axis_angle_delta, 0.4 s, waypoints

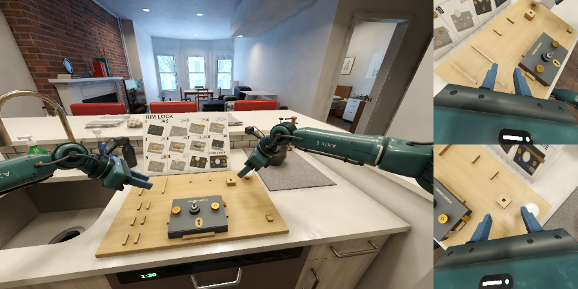R 606 -180 1028, 41 39 -83, 79 -60 12, 62. L 563 167 1034, 34 -63 -69, -88 -48 0, 34. Base. Camera 121 -12 1358, 90 -11 -41, -13 -99 0

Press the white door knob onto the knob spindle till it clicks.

right position: 3.9 -4.3 -0.4; rotation: 0.49 -0.14 -0.86 22.9
left position: 0.0 0.0 0.0
